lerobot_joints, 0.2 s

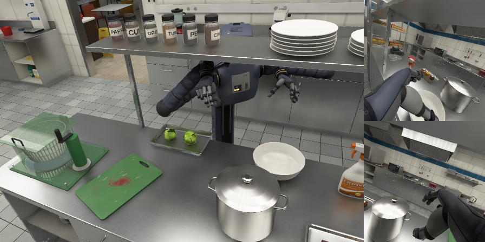R joints 76 63 -26 130 -138 112 -108, 485 -361 402, 59 -5 -81, 63 -60 49, 72, tips 15 4 125, 24 90 126, 6 90 125, -10 40 66, -21 39 60. L joints 91 39 -69 138 -143 84 -45, 475 9 334, 42 -74 -52, -90 -38 -19, 96, tips 15 12 123, 21 -106 124, 4 -106 125, -13 -107 122, -28 -104 102. Torso joints 711. Camera 1393 -780 978, -80 24 -55, 34 94 -9
{"right_j1.pos": 75.5, "right_j2.pos": 63.1, "right_j3.pos": -25.9, "right_j4.pos": 130.2, "right_j5.pos": -138.1, "right_j6.pos": 111.7, "right_j7.pos": -107.8, "right_grip.pos": 75, "right_thumb_x.pos": 15.2, "right_thumb_y.pos": 3.6, "right_thumb_z.pos": 124.6, "right_index_x.pos": 24.1, "right_index_y.pos": 90.4, "right_index_z.pos": 125.7, "right_middle_x.pos": 6.0, "right_middle_y.pos": 90.0, "right_middle_z.pos": 125.3, "right_ring_x.pos": -9.7, "right_ring_y.pos": 40.2, "right_ring_z.pos": 66.3, "right_little_x.pos": -21.3, "right_little_y.pos": 39.1, "right_little_z.pos": 59.8, "left_j1.pos": 91.3, "left_j2.pos": 39.0, "left_j3.pos": -68.8, "left_j4.pos": 138.4, "left_j5.pos": -142.7, "left_j6.pos": 84.5, "left_j7.pos": -45.5, "left_grip.pos": 100, "left_thumb_x.pos": 15.0, "left_thumb_y.pos": 12.0, "left_thumb_z.pos": 123.1, "left_index_x.pos": 21.1, "left_index_y.pos": -105.6, "left_index_z.pos": 124.2, "left_middle_x.pos": 4.0, "left_middle_y.pos": -106.2, "left_middle_z.pos": 125.3, "left_ring_x.pos": -12.6, "left_ring_y.pos": -106.9, "left_ring_z.pos": 121.5, "left_little_x.pos": -28.2, "left_little_y.pos": -104.4, "left_little_z.pos": 102.2, "t1.pos": 711.1}

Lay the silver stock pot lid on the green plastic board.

{"right_j1.pos": 82.3, "right_j2.pos": 60.3, "right_j3.pos": -37.1, "right_j4.pos": 126.1, "right_j5.pos": -141.7, "right_j6.pos": 115.1, "right_j7.pos": -102.7, "right_grip.pos": 75, "right_thumb_x.pos": 15.3, "right_thumb_y.pos": 3.4, "right_thumb_z.pos": 124.5, "right_index_x.pos": 24.1, "right_index_y.pos": 91.2, "right_index_z.pos": 125.7, "right_middle_x.pos": 6.0, "right_middle_y.pos": 90.4, "right_middle_z.pos": 125.3, "right_ring_x.pos": -9.8, "right_ring_y.pos": 40.3, "right_ring_z.pos": 65.9, "right_little_x.pos": -21.0, "right_little_y.pos": 38.4, "right_little_z.pos": 59.8, "left_j1.pos": 91.4, "left_j2.pos": 39.0, "left_j3.pos": -68.7, "left_j4.pos": 138.3, "left_j5.pos": -142.5, "left_j6.pos": 84.4, "left_j7.pos": -45.6, "left_grip.pos": 100, "left_thumb_x.pos": 15.0, "left_thumb_y.pos": 12.0, "left_thumb_z.pos": 123.1, "left_index_x.pos": 21.1, "left_index_y.pos": -105.6, "left_index_z.pos": 124.2, "left_middle_x.pos": 4.0, "left_middle_y.pos": -106.2, "left_middle_z.pos": 125.3, "left_ring_x.pos": -12.6, "left_ring_y.pos": -106.9, "left_ring_z.pos": 121.5, "left_little_x.pos": -28.2, "left_little_y.pos": -104.4, "left_little_z.pos": 102.2, "t1.pos": 710.4}
